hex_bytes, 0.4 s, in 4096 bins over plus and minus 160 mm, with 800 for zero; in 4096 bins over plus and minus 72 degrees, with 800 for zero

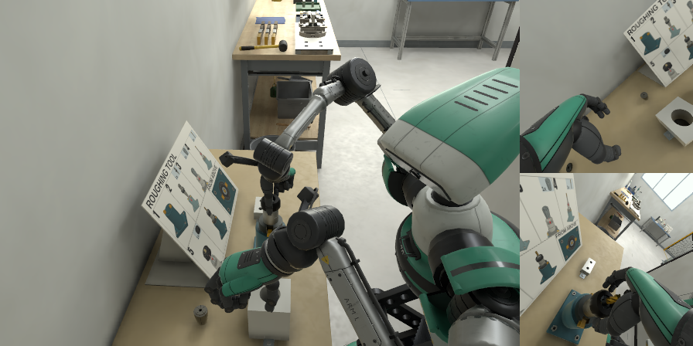R 19 601 766, 0 100 -1, 14 1 99, 58, tips 15 10 125, 23 83 125, 6 83 125, -10 41 62, -22 39 56. L -31 535 412, 0 100 -1, 98 0 -20, 61, tips 15 -9 124, 24 -84 125, 7 -85 125, -10 -40 66, -21 -39 59. Base. Camera 1652, -1 56 83, 100 2 0

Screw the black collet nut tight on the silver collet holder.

80F7F47FD7FA8012F76758008008008008008008008008008017FF82A8057FC8258008008008008008005EA800800800800800800800800800800800800800800800800800800
